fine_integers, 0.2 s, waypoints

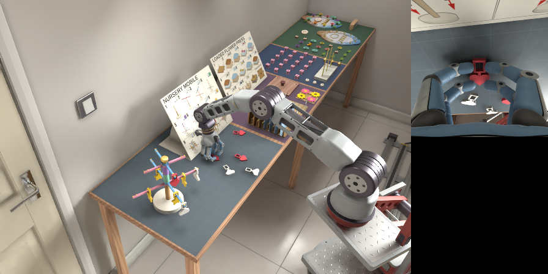R 523 -618 786, -11 21 -97, -91 -43 1, 17, tips 18 -16 131, 18 17 131, -18 16 131, -18 -15 131. Base. Camera 1164 559 2047, -34 -68 -64, -89 45 0
52282,-61795,78571,-25338,16100,3104,1714,1835,-1645,13099,1842,1668,13104,-1842,1569,13077,-1842,-1540,13071,0,0,0

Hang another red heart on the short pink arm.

52283,-61787,78553,-25336,16099,3108,1570,1835,-1645,12899,1842,1368,12904,-1842,1369,12877,-1842,-1340,12871,-12,11,3
